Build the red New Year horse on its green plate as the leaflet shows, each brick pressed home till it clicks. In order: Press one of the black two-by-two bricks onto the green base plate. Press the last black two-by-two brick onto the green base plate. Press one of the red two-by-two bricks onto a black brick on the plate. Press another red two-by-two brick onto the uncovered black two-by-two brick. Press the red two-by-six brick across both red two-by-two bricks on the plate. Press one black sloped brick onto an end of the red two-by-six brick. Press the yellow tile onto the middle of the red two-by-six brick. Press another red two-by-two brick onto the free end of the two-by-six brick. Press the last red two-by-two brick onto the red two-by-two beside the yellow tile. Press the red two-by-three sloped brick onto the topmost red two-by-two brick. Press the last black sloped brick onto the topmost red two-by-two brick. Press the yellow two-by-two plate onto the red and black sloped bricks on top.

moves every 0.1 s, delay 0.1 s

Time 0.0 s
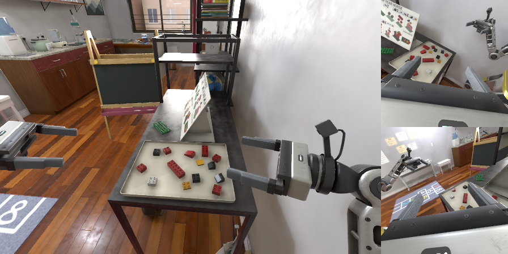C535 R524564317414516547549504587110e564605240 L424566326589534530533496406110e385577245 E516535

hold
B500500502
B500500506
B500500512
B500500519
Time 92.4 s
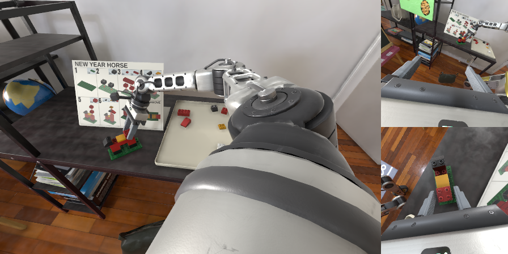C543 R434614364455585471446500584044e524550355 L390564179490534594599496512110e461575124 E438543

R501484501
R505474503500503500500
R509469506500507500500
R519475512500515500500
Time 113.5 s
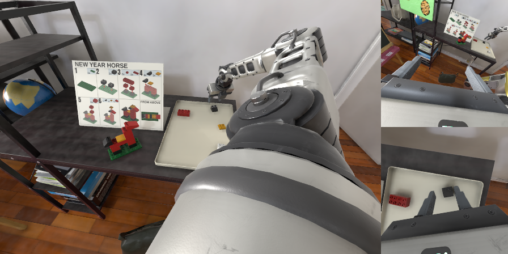C543 R529617430488588545597500525045e560530347 L390564179490534594599496512110e461575124 E438543

R501512501
R500505499
hold
hold
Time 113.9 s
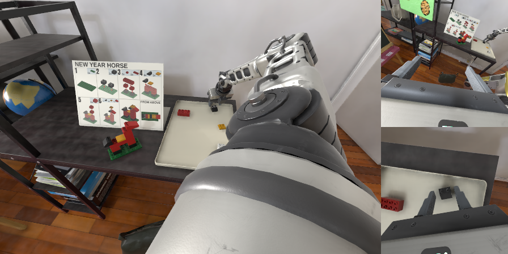C543 R530622430489588545597500524045e557533349 L390564179490534594599496512110e461575124 E438543

hold
R499508500
R499516500
R499518499
R500513499
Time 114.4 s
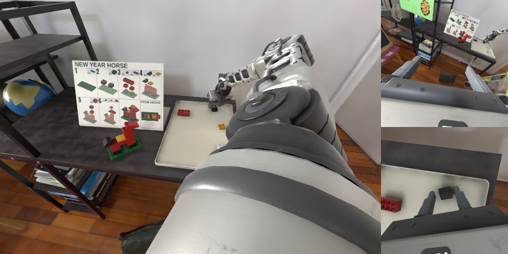C543 R530625430488588545597500524045e555535349 L390564179490534594599496512110e461575124 E438543

R500506500
hold
hold
hold
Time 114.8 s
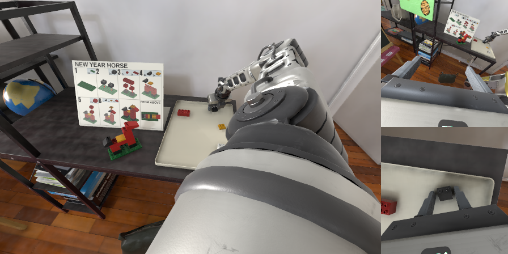C543 R530629430489588545597500524045e554537350 L390564179490534594599496512110e461575124 E438543

R500500500500501500460
R501500500500501500460
R500500500500500500469
hold
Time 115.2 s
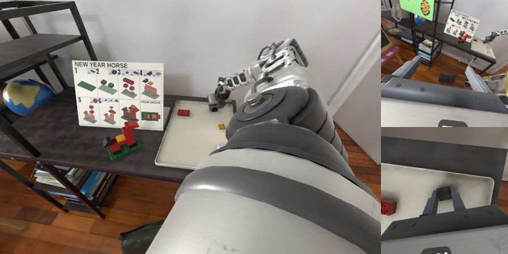C543 R530629430489588546597500524030e554537350 L390564179490534594599496512110e461575124 E438543

R500496500
R500490500
R496482497500501500500
R488476492499504500500
R477475485499508500500
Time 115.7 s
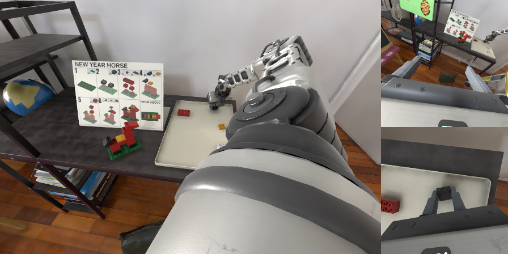C543 R529625429489588546597500523030e556534349 L390564179490534594599496512110e461575124 E438543

R466478476499513500500
R456481471499516500500
R451482468499518500500
R449484466499519500500
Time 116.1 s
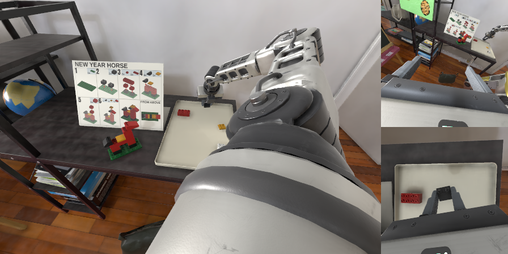C543 R516615420497589545600500507030e559531348 L390564179490534594599496512110e461575124 E438543

R449484465499520500500
R448485465499520500500
R448486465499519500500
R449486464499519500500e459517512
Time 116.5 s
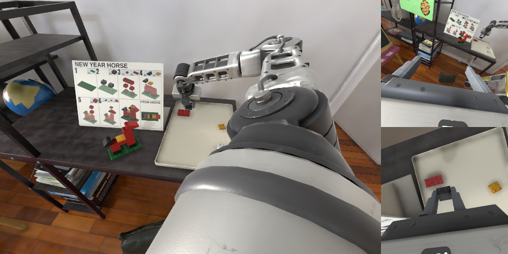C543 R493608405509590544598500478030e550536352 L390564179490534594599496512110e461575124 E438543

R449485464499519500500e451513511
R448484465499519500500e445513508
R448484465499519499500
R449484465500519499500
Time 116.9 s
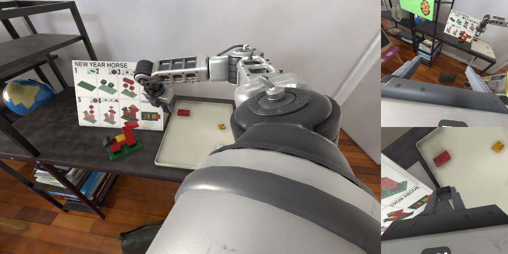C543 R471601390520590538588500452030e530543356 L390564179490534594599496512110e461575124 E438543

R448484465501519499500
R449486465501519499500e436497489
R450489465501518499500e436485485
R456494470502516499500e443481482
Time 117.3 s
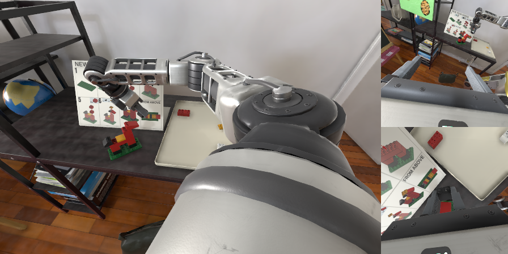C543 R449594374532590531571499429030e503545353 L390564179490534594599496512110e461575124 E438543

R465502476502513499500e455487481
R476511485501509500500e469497484
R487520492
R495521497500502500500
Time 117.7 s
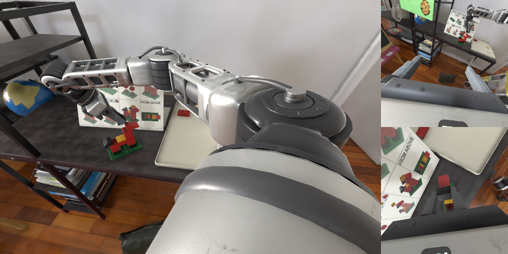C543 R434595364539588526555500417030e484541345 L390564179490534594599496512110e461575124 E438543

R499515499
R500507500
hold
hold
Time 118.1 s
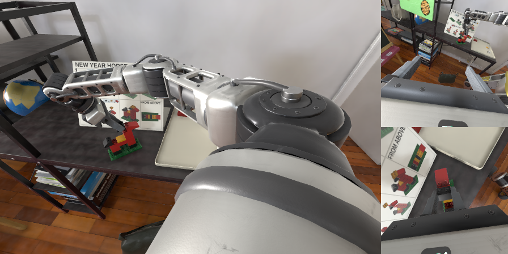C543 R432602363540588526554500416030e482544344 L390564179490534594599496512110e461575124 E438543

R500500500
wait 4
R500502500500499501500
R499503500
R500503500
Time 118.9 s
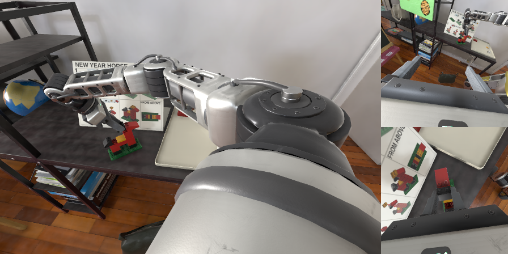C543 R432602363539588526555501416030e482544344 L390564179490534594599496512110e461575124 E438543

R501503500
R502504500
R501505501
R500506500499500500500
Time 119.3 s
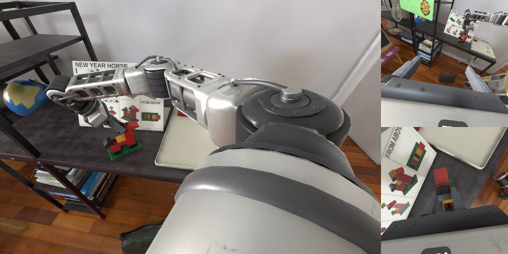C543 R433604363539588526555501416030e482544344 L390564179490534594599496512110e461575124 E438543

R500506500
R500509500
R500509500499500500500
hold
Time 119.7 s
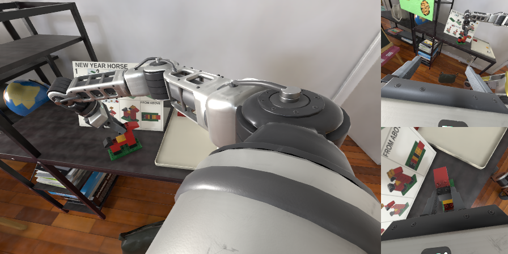C543 R432605364539588526555500416030e482545344 L390564180490533594599496512110e461575124 E438543

hold
R500505500499500501510
R500501500500500501515
R500500500
hold
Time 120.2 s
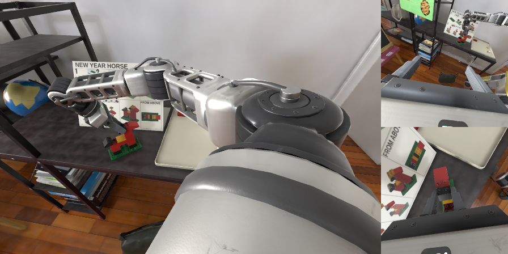C543 R432605363539588526555500416030e482545344 L390564179490534594599496512110e461575124 E438543

hold
hold
hold
R500499500
R500492500
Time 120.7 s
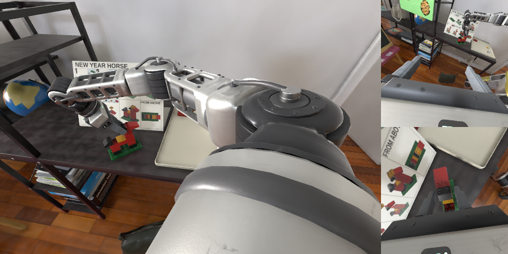C543 R433605363539589526554500416045e482545344 L390564179490534594599496512110e461575124 E438543

R501484500
R504475502500498500500
R511471504500496500500
R524477509500492500500e530480518
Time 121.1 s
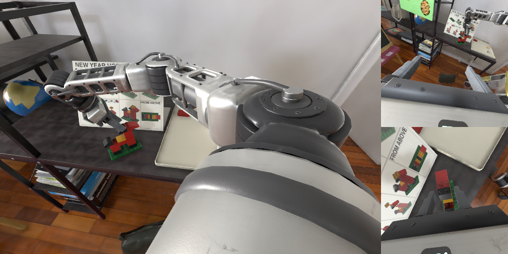C543 R433599363538589526555500417045e484542345 L390564179490534594599496512110e461575124 E438543

R537489514499487500500
R551500518499483500500
R559506520499480500500
R564510521499479500500
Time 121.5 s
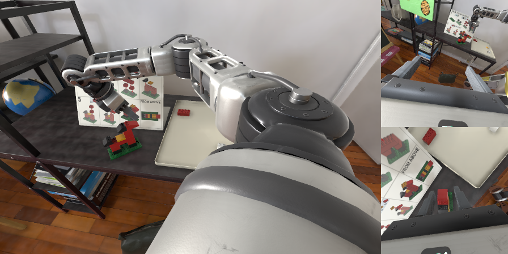C543 R448592369533589532570501428045e502535354 L390563179490534594599496512110e461575124 E438543

R564512520499479500500
R564512520500479500500
R564511520500479500500
R564511520500479499500
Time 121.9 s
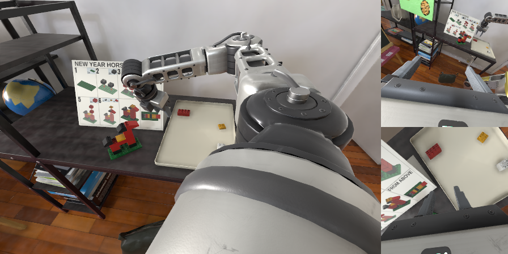C543 R475596378521589540589501454045e535535356 L390563179490534594599496512110e461575124 E438543

R564512520500480499500
R564512519501480500500
R565512519501480500500
R564514518501480500500
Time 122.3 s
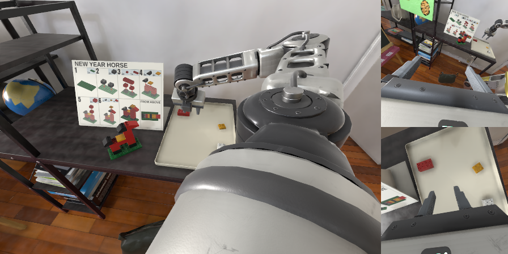C543 R503601387508589545598500483045e565531344 L390563179490534594599496512110e461575124 E438543

R561516518501481500500
R552521515500483500500
R541526512500487500500
R525531508501492500500e501502499
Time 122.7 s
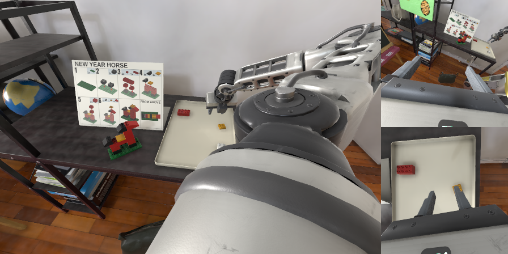C543 R528609394495589546599500510045e580525329 L390563179490534594599496512110e461575124 E438543

R512532504501496500500e496509507
R503523501
R500512500
R499506499
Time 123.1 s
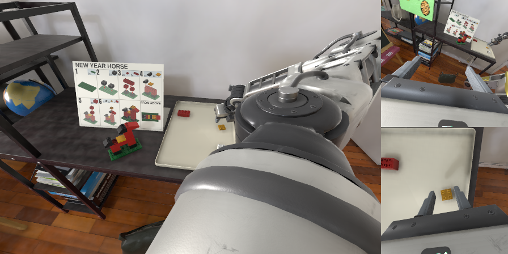C543 R535622396491588546598500518045e579529330 L390565179490534594599496512110e461575124 E438543

R499501500
hold
hold
R500508499
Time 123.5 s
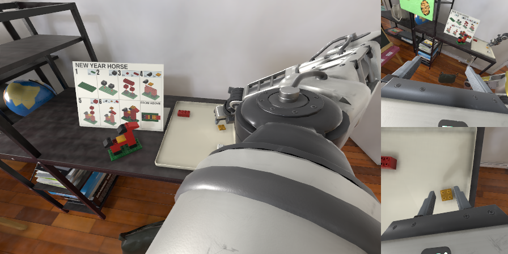C543 R535624396491588546598500518045e579529331 L390565179490534594599496512110e461575124 E438543

R500517499500501500500
R500517500
R499512500
R500506499
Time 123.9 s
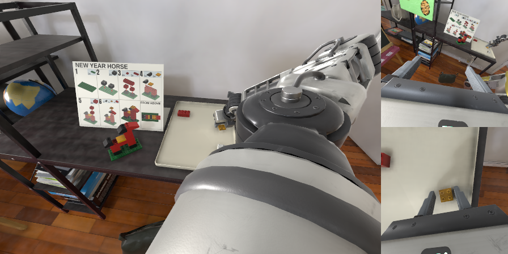C543 R535629396492588546599500517045e577531333 L390565179490534594599496512110e461575124 E438543

hold
hold
R500500500500500500460
R500500500500500500460
R500500500500500500465
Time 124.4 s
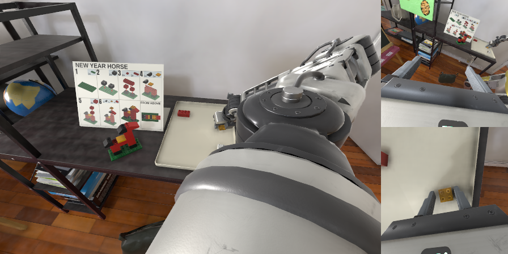C543 R535630396492588546599500517034e576531334 L390565179490534594599496512110e461575124 E438543

hold
R500499500
R500493500
R499484500
R495475499500497500500
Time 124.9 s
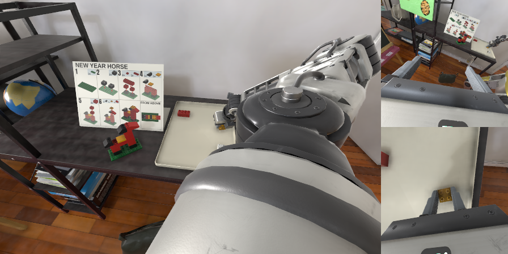C543 R535629396492588546599500517030e577531333 L390565179490534594599496512110e461575124 E438543

R489469497500494500500
R476470493500487500500
R462474490500480500500
R449479487500473500500
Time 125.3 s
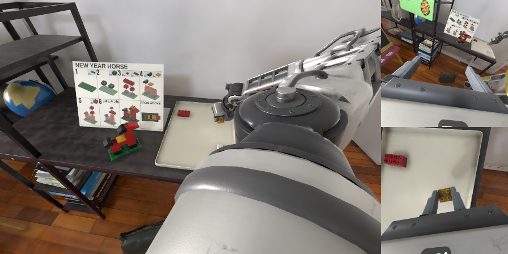C543 R530617394487588545596500527030e580526330 L390565179490534594599496512110e461575124 E438543

R441483484500468500500e492501510
R438485482499466500500
R438485482500466500500
R438487481500466500500
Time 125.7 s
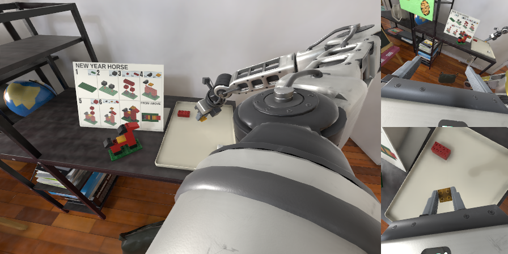C543 R506609388469588535575500566030e576527334 L390565179490534594599496512110e461575124 E438543

R439487481500466500500
R439487482500466501500
R440487482500466501500
R440487481500466500500
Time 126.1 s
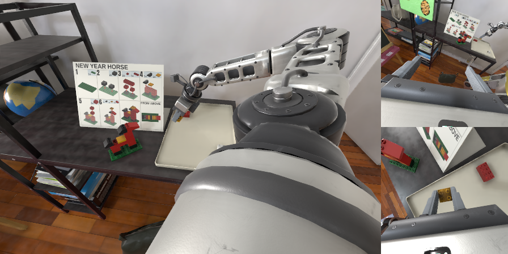C543 R480604379456588516534500594030e566530343 L390565179490534594599496512110e461575124 E438543

R441487480500466500500
R442488480500466500500
R444488482501467501500
R450491484501471501500
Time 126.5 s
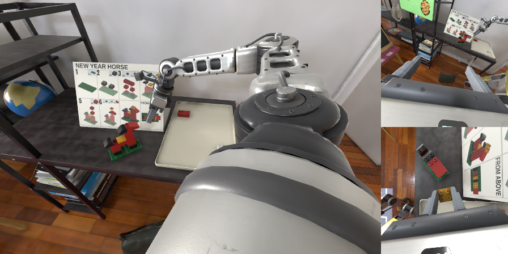C543 R454598371454588492484501599030e547535353 L390565179490534594599496512110e461575124 E438543

R458495486500476500500
R470500490500482500500
R480505493500488501500
R491508497501494501500
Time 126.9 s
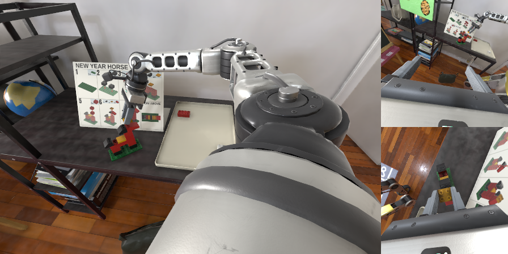C543 R436596364460588476450501586030e527539357 L390565179490534594599496512110e461575124 E438543

R498507500
hold
R500501500
hold
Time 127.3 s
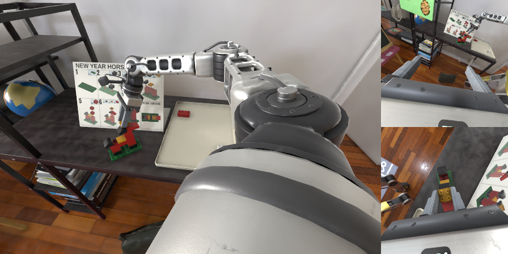C543 R434599364460588474445499584030e524540357 L390565179490534594599496512110e461575124 E438543

R500500500
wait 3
R500501500
R500502500
R500503500
R500504500
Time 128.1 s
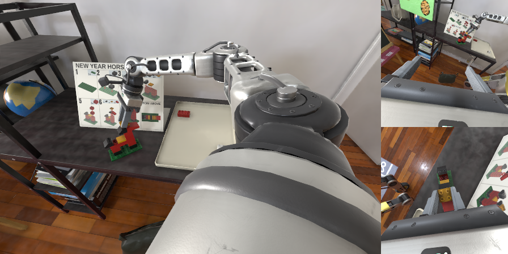C543 R434599364460588475445499584030e524540357 L390565179490534594599496512110e461575124 E438543

R500504500
R500504500499500499500
R500505500
R500506500
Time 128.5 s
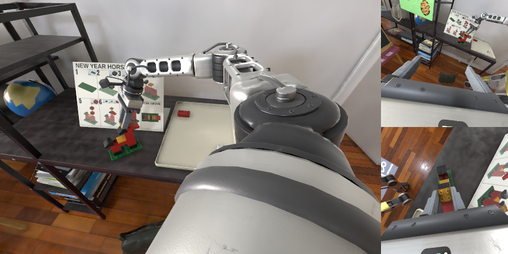C543 R433601364461588474445501584030e523541356 L390565179490534594599496512110e461575124 E438543

R500509500
R500511500500500499500
R500510500
hold
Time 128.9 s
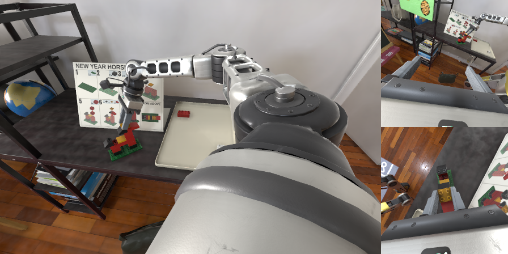C543 R433602364460588474445500584031e522541357 L390565180490533594599496512110e461576125 E438543

hold
R500505500500500499510
R500501500501500500514
R499498500
R500495500
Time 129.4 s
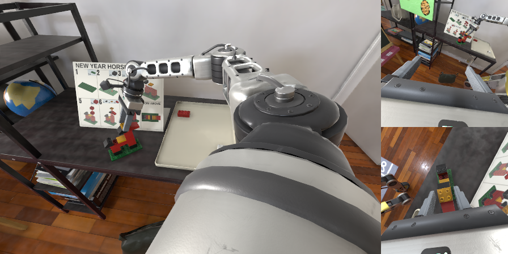C543 R434602364461588474445500584044e523541356 L390565179490534594599496512110e461575124 E438543

R500493500e500494501
R500487500
R501478501
R503470502500500500540
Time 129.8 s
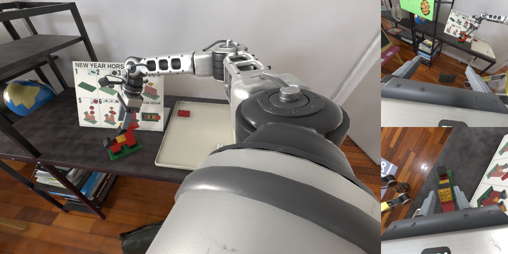C543 R433598364460588474445500584044e523539357 L390565179490534594599496512110e461575124 E438543

R508465505500500500540
R513462509500500500540
R518465512499500500527
R519472512
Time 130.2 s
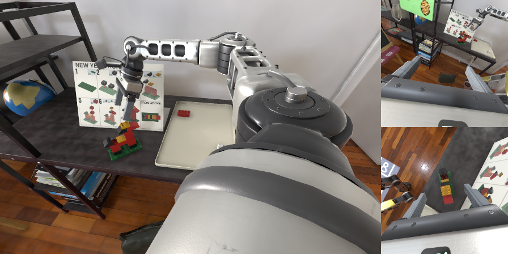C543 R437584366460588475446499584092e527535357 L390565179490534594599496512110e461575124 E438543

R515482510
R509489506
R504495502
hold
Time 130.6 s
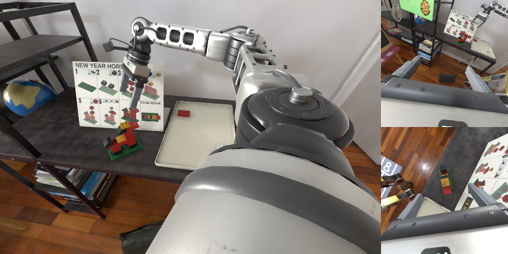C543 R443575370460588474446500584110e531533356 L390565179490534594599496512110e461575124 E438543

hold
hold
hold
hold
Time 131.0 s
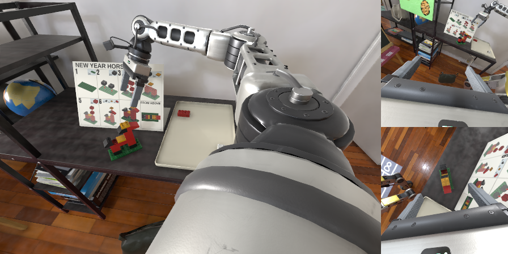C543 R443575370460588474445500584110e531533356 L390565179490534594599496512110e461575124 E438543

hold
hold
hold
hold
